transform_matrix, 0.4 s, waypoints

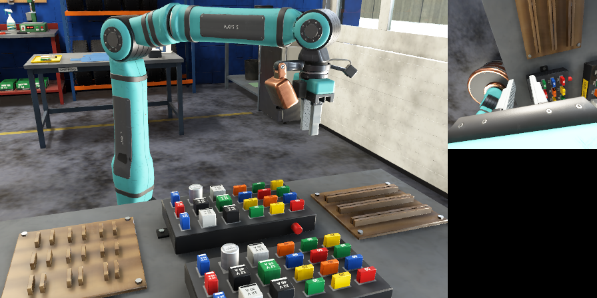R 442 410 168, 0 0 -100, 100 7 0, 31. Camera 1283 1 460, -91 22 -36, 23 97 0
matrix: -0.071 0.997 -0.004 0.442 0.997 0.072 0.000 0.410 0.000 -0.004 -1.000 0.168; gripper: 0.031

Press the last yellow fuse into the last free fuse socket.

done
